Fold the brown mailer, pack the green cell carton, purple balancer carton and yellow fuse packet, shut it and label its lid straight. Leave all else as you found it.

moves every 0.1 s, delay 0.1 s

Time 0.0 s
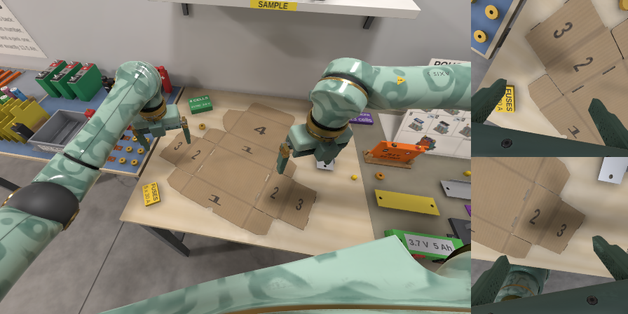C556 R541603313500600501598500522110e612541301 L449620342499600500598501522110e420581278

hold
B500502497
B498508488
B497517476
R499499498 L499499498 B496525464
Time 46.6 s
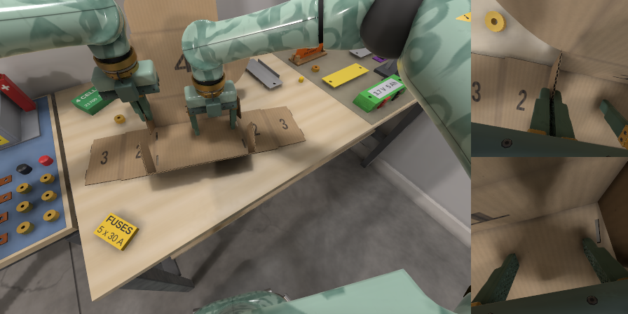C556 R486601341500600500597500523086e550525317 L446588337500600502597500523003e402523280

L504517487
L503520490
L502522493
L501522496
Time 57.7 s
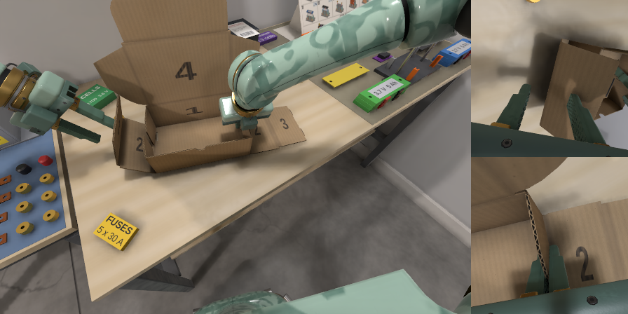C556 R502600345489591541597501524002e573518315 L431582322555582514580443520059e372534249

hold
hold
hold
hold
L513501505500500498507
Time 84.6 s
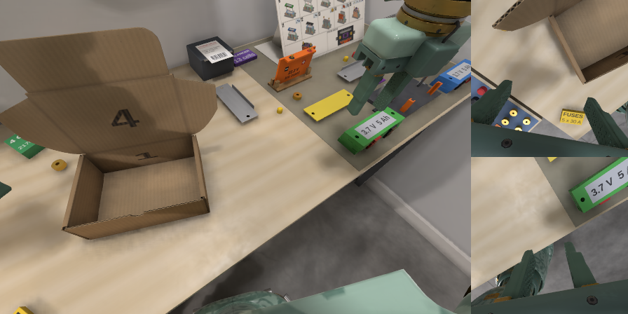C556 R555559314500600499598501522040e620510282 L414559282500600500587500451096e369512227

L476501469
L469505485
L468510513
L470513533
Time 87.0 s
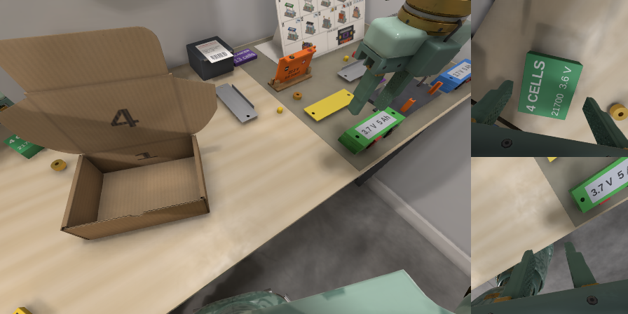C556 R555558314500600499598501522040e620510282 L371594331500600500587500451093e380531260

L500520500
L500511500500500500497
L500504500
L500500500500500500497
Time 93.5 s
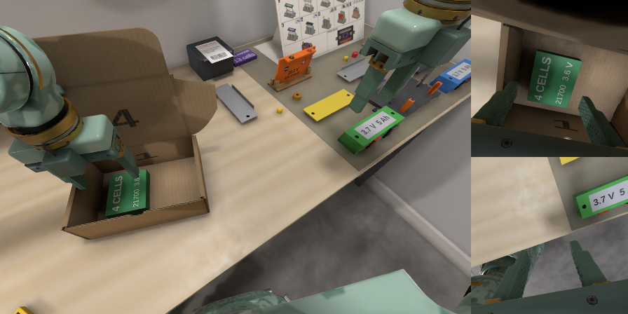C556 R555555314500600499588501548054e620510282 L440577292501600501597499523080e380506251

R499491500501482500500 L462469485499500501497
R500491500501483500504 L459472484500500501497
R501491500500483500500 L458472484500501501497
R500491499500482500505 L461474485499501501497e484514465
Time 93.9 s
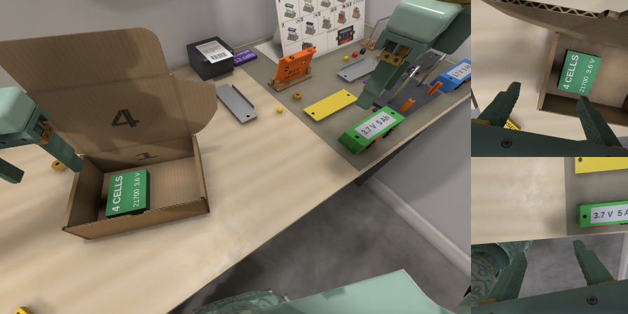C556 R555551314500600500572500570063e619509283 L423564286500600501598499522074e372507232

R500491500500482500500 L475484491499500500497
R500491500500483500505 L491495496499500500497
R501492501500483500500 L499499499499500501497
R501492500500482500505e499493497 L500500500500500501497
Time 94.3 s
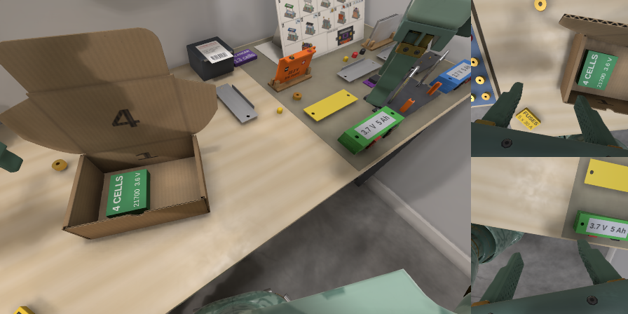C556 R555547314500600500551500586073e619509283 L415559283501600500598499521068e369510227

R500491500500482500500e498485493 L500500500500500500497
R500491499500484500500e498482490 L500500499500500500497
R501494499501491500500e499489493 L500499499500500500497
R501498500501497500500e500496497 L500499499500500500497
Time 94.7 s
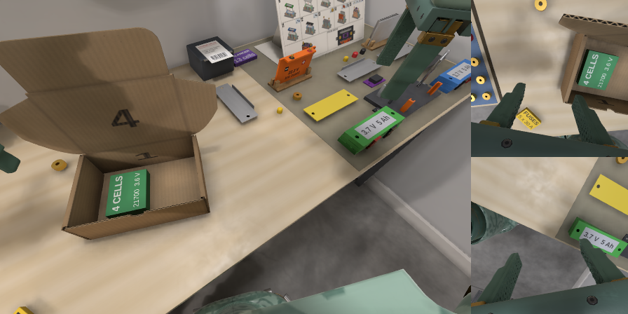C556 R556544314500600500528500596078e618503280 L415559283500600500598500521062e369510227

L500500500500500500497
L500500500500500500497
L500499500500500500497
L500499499500500500497
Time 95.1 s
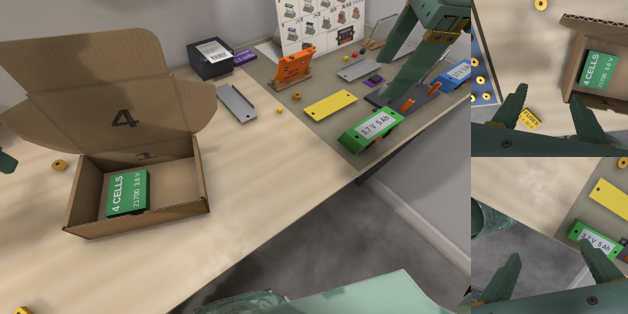C556 R556544314500600500527500596078e618503280 L415559283500600500598500521056e369510227

R500499499 L500500499500500500497
L500500499500500500497 B500498505
L500500500500500500497 B500494514
L501499500500500500497 B500490525
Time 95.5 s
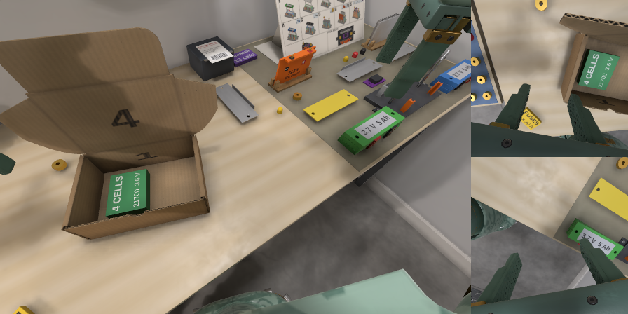C556 R556544314500600500527500596078e618503281 L415559283500600500598500521050e370510226

L501499500500500500497 B501486535
L500499499500500500497 B501481544
L500500500500500500497 B501478553
L501499499500500501497 B501475560
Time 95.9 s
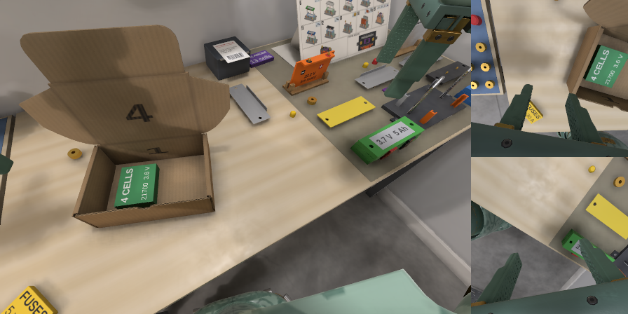C556 R556544314500600500527500596078e618503283 L415559283501600500598500521044e370510225

L500499499501500500497 B502472567
L500500500500500500497 B502470572
L500500500500500500500 B502469576
B502468578
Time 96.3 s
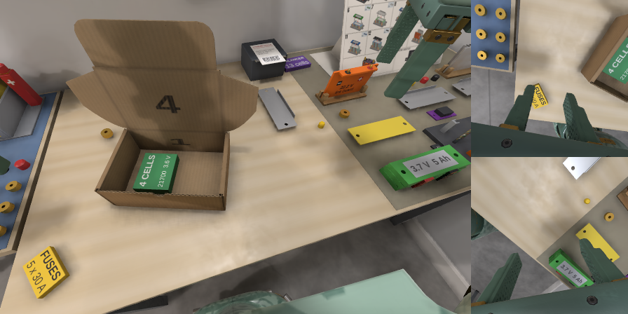C556 R556544314500600500527500596078e617503284 L415559283500600500598500521039e370510224

B502467579
B502467578
B502468576
B502470573
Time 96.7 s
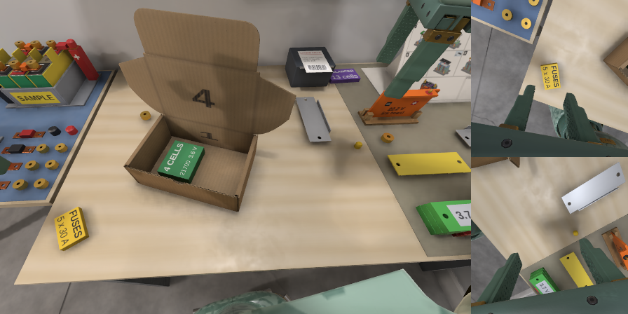C556 R556544314500600500527500596078e617503284 L415559283500600500598500521039e370510224

B502472568
B502475561
B501478553
B501481545
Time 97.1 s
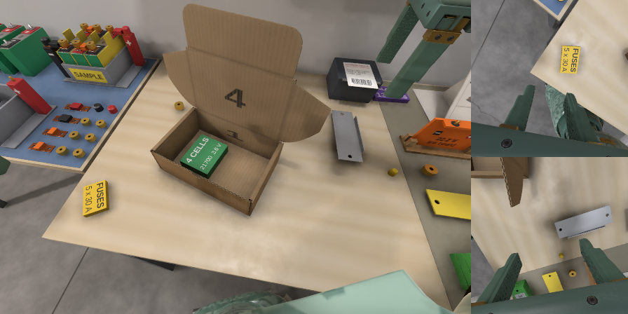C556 R556544314500600500527500596078e617503282 L415559283500600500598500521039e370510225

B501485536
B500489526
B500494515
hold
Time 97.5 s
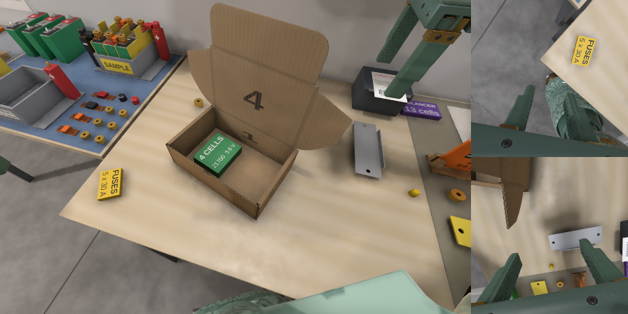C556 R556544314500600500527500596078e618503280 L415559283500600500598500521039e369510227

hold
hold
hold
R519510500e513522497
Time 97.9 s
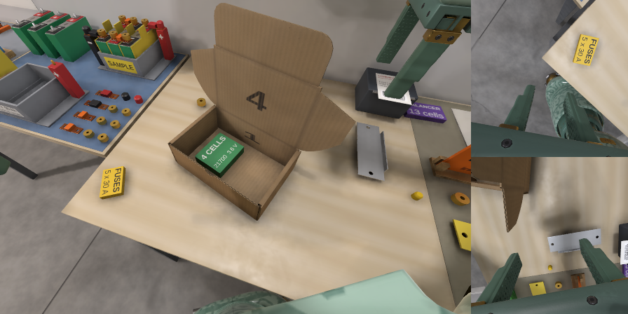C556 R556544314500600500527500596078e618503280 L415559283500600500598500521039e369510227

R537521501e526542490
R545526502
R545525502
R544524502
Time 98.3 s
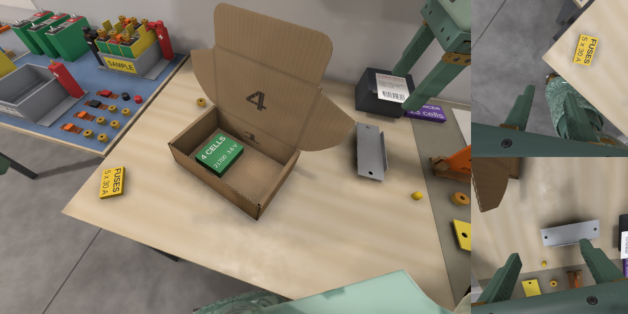C556 R570552315500600500527500596078e628520273 L415559283500600500598500521039e369510227

R544524502
R545525502
R544525504
R543523509
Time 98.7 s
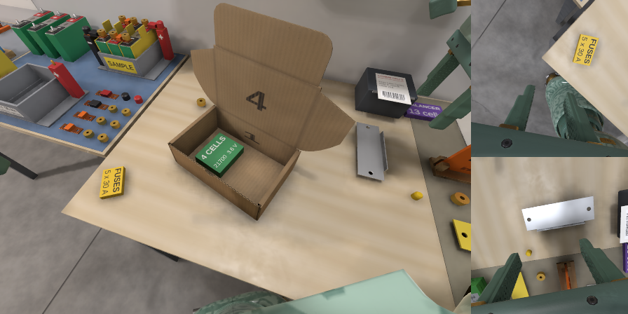C556 R590563316499600500527500596078e635534263 L415559283500600500598500521039e369510227

R542521516
R540519524
R537517529
R534515532
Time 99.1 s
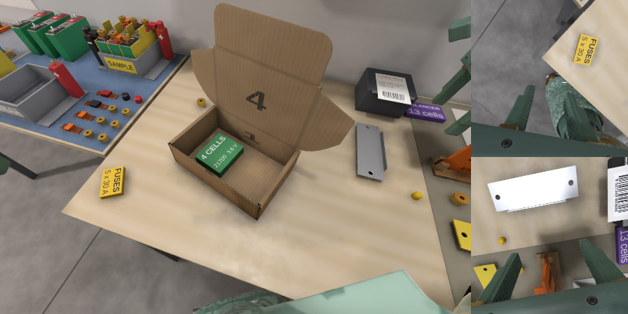C556 R607572325500600500527500596078e635536261 L415559283500600500598500521039e369510227

R531515532
R525515531
R520516530
R515516528
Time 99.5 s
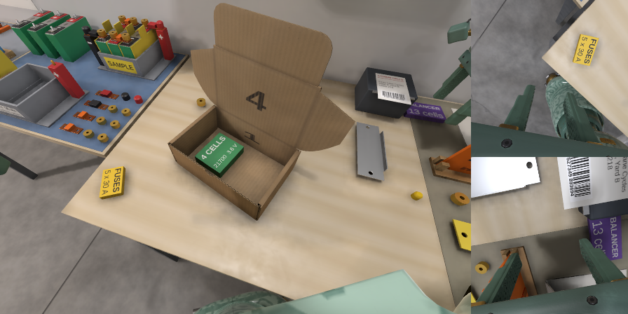C556 R620579338500600499527501596078e632532268 L415559283500600500598500521039e369510227

R511516527
R508516526
R508516526
R508516527
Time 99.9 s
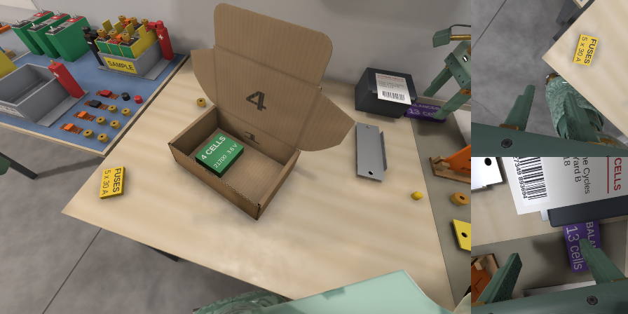C556 R624587349500600500527501596078e627529278 L415559283500600500598500521039e369510227

R507515525
R504509516
hold
hold
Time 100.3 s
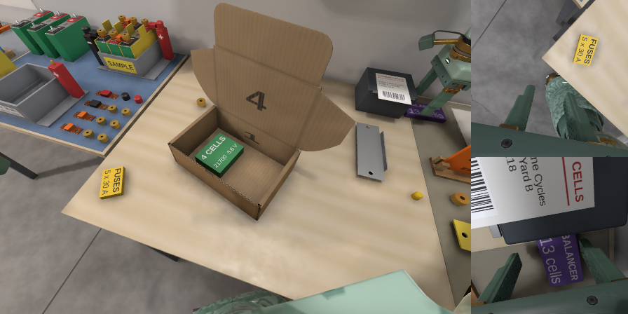C556 R627592357500600500527500596078e623529285 L415559283500600500598500521039e369510227

hold
R500499500500500500500
hold
R503504501
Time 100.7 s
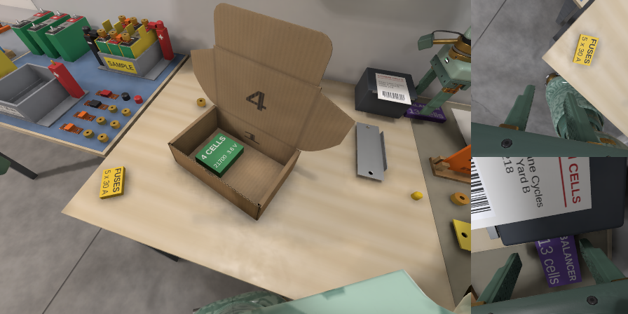C556 R627592357500600500527500596078e623529285 L415559283500600500598500521039e369510227

R510512504500499500500
R511516505500499500497e493502509
R506517502
R502512500501500500497
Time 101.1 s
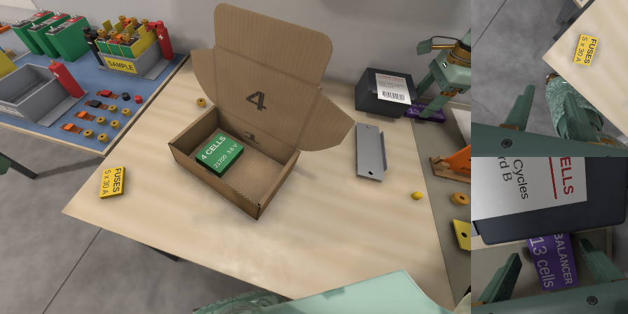C556 R630597359500600500526500597075e621531288 L415559283500600500598500521039e369510227

R500506499
R500501500500500500497
hold
R500499500500500500497
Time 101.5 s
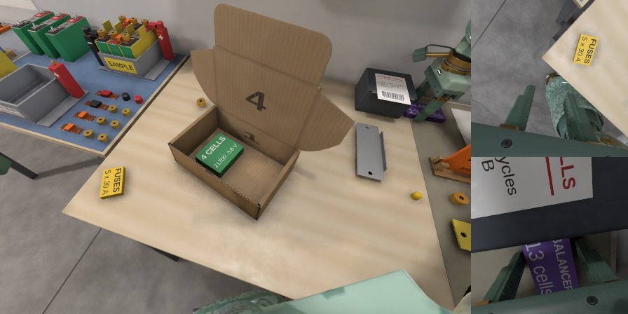C556 R630600359500600500526500597069e621531289 L415559283500600500598500521039e369510227

R500499499
R500499499500500500497
hold
R500500500500500500497
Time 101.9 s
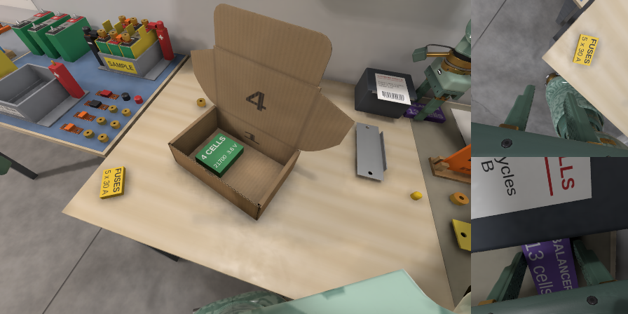C556 R630600359500600500526500597063e621531289 L415559283500600500598500521039e369510227

hold
R500499499500500500497
R500499499
R500499499500500500497
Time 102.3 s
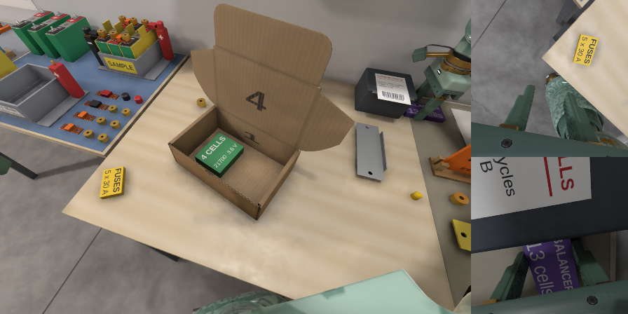C556 R630600359500600500526500597058e621531288 L415559283500600500598500521039e369510227

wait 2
R500499500
R500497499
R498486497
R497474493
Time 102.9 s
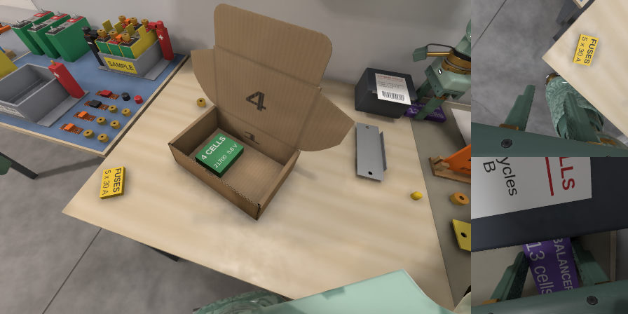C556 R630598359500600500526500597057e621531287 L415559283500600500598500521039e369510227

R495467486 L500499498
R492467478
R488469470
R485471463
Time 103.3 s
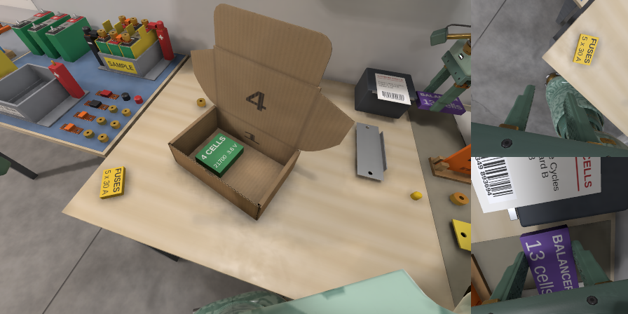C556 R626584350500600500526500597057e628529277 L415559283500600500598500521039e369510227

R483473460
R480475459
R475477462
R470479464
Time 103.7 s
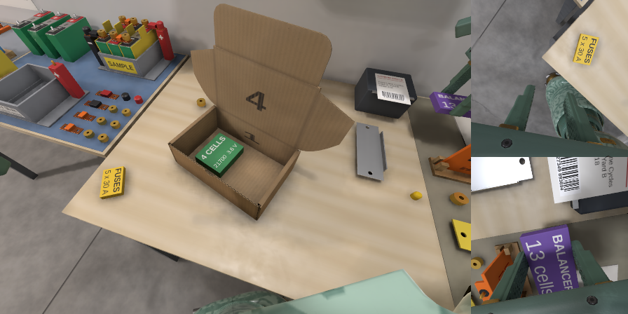C556 R618573333500600501526499597057e634534263 L415559283500600500598500521039e369510227

R465481466
R464482469499502501500
R471485474499509500500
R479488478499514500500
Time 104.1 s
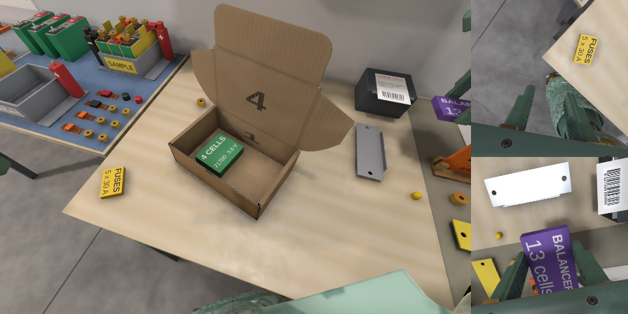C556 R604565320501600501532498595057e636536259 L415559283500600500598500521039e369510227

R486492483499517501500
R491494486499518501500
R494495489499518501500
R496495490499518501500
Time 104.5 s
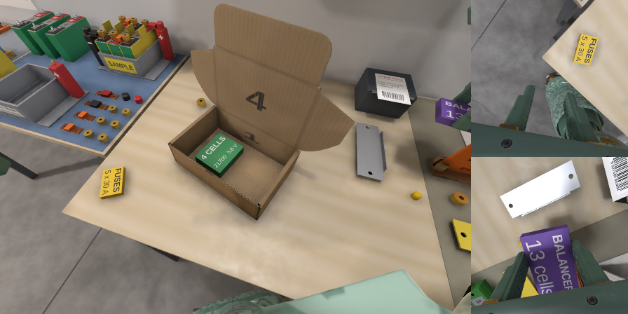C556 R599563314500600501555499583057e636537258 L415559283500600500598500521039e369510227

R497496491499517500500
R497496492499517500500
R498496493500518500500
R499497493500518500500
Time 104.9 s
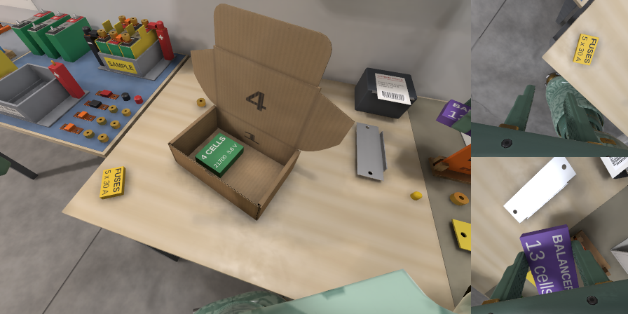C556 R598561310500600501576500566057e636537256 L415559283500600500598500521039e369510227

R499497492500517500500
R499497492499517500500
R498496493499518500500
R498496493500518500500
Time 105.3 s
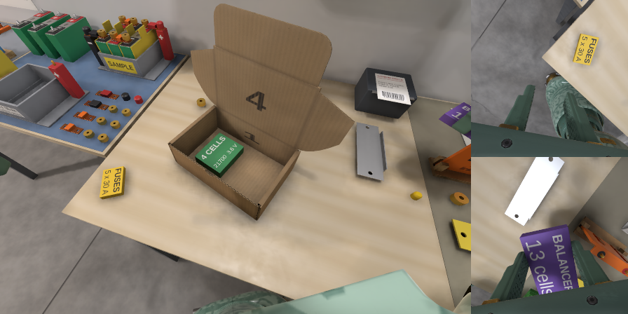C556 R597560307500600500590500543057e637534254 L415559283500600500598500521039e369510227

R499496493500517500500e501492492 Le500501500
R499497493500516500500e501491491
R499498495500510500500
hold
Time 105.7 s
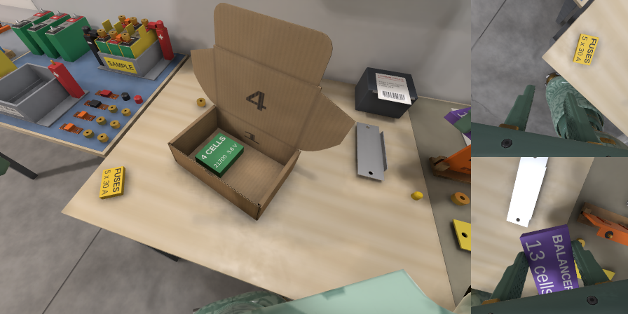C556 R597559304500600500597500522057e637531250 L415559283500600500598500521039e369510227

hold
L500500500
hold
B499503496
B497509488
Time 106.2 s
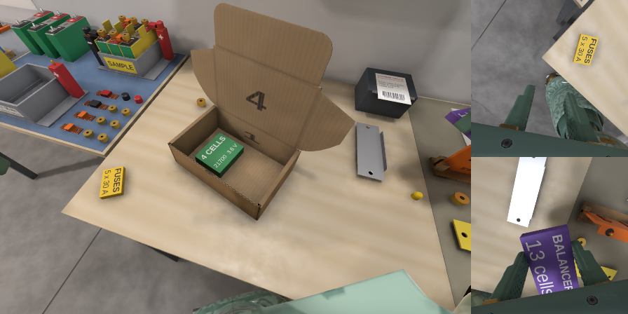C556 R597559304499600500597501522057e637531250 L415559283500600500598500521039e369510227

B496516479
B494523472
B492529464
B491534457
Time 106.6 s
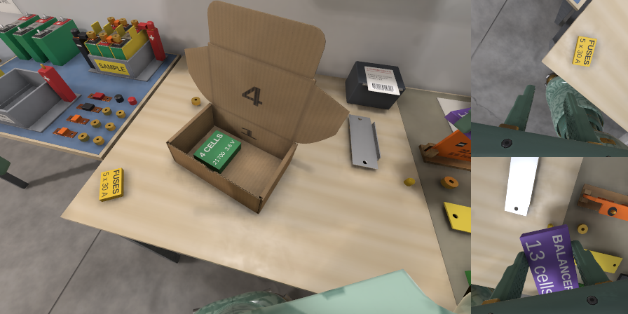C556 R597559304499600500597501522057e637531250 L415559283500600500598500521039e369510227

R500499499 B491539450
B490544445
B489548440
B488551436
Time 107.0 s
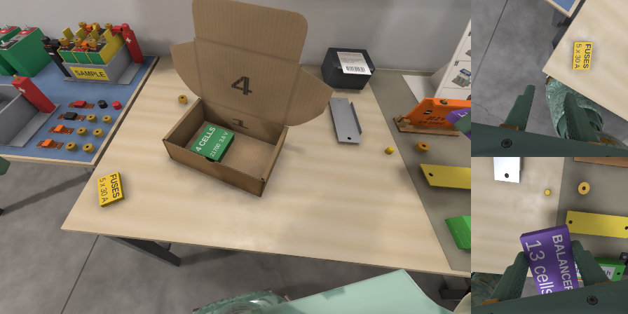C556 R597559304499600500597501522057e637531250 L415559283500600500598500521039e369510227

B487554433
B487555431
B488556430
B488555430
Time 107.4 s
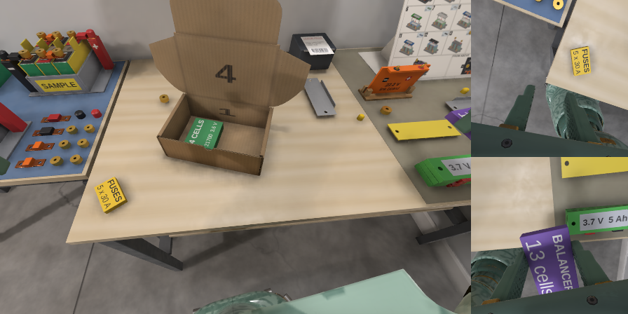C556 R597559305499600500597501522057e637531251 L415559283500600500598500521039e369510227

B488554432
B488552434
B488550437
B489547442
